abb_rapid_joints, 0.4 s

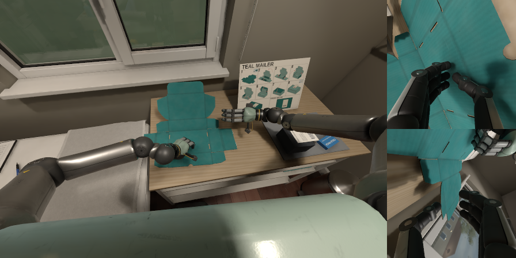R joints 74 59 -121 82 25 46 23, 587 -219 117, 30 93 -22, -68 37 63, 36, tips 0 -30 144, 23 23 146, 0 23 146, -23 23 146. L joints 44 37 -81 119 -36 -55 89, 458 -7 23, 49 -37 -79, -63 48 -62, 4, tips 0 11 144, 23 -10 147, 0 -11 147, -23 -10 147. Torso joints 734. Base. Head -5 55. Camera 124 -8 670, 57 -5 -82, -9 -100 0
T_ROB_R: MoveAbsJ [74.4,59.3,-121.4,81.6,24.5,45.9,23.2], vmax, fine, tool0;
T_ROB_R: g_MoveTo 35.5;
T_ROB_R: Set_thumb [0.0,-30.0,144.4];
T_ROB_R: Set_index [23.0,23.4,146.2];
T_ROB_R: Set_middle [0.0,23.2,146.4];
T_ROB_R: Set_ring [-23.0,23.3,146.4];
T_ROB_L: MoveAbsJ [44.3,37.2,-80.7,119.1,-35.5,-55.3,89.3], vmax, fine, tool0;
T_ROB_L: g_MoveTo 3.5;
T_ROB_L: Set_thumb [0.0,10.6,144.0];
T_ROB_L: Set_index [23.0,-10.0,146.8];
T_ROB_L: Set_middle [0.0,-10.6,146.7];
T_ROB_L: Set_ring [-23.0,-10.0,146.8];
Set_torso [733.8];
Set_base [0.0,0.0,0.0];
Set_head [-5.0,55.1];

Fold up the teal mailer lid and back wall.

T_ROB_R: MoveAbsJ [83.6,72.0,-121.2,104.6,-4.2,26.8,41.6], vmax, fine, tool0;
T_ROB_R: g_MoveTo 31.4;
T_ROB_R: Set_thumb [0.0,-26.4,144.4];
T_ROB_R: Set_index [23.0,22.8,146.1];
T_ROB_R: Set_middle [0.0,23.3,146.3];
T_ROB_R: Set_ring [-23.0,23.5,146.4];
T_ROB_L: MoveAbsJ [52.4,34.8,-75.0,115.2,-58.0,-42.6,96.5], vmax, fine, tool0;
T_ROB_L: g_MoveTo 22.2;
T_ROB_L: Set_thumb [0.0,26.6,148.5];
T_ROB_L: Set_index [23.0,-10.3,146.9];
T_ROB_L: Set_middle [0.0,-10.6,147.0];
T_ROB_L: Set_ring [-23.0,-10.3,146.9];
Set_base [0.0,0.1,0.0];
Set_head [-4.9,55.0];
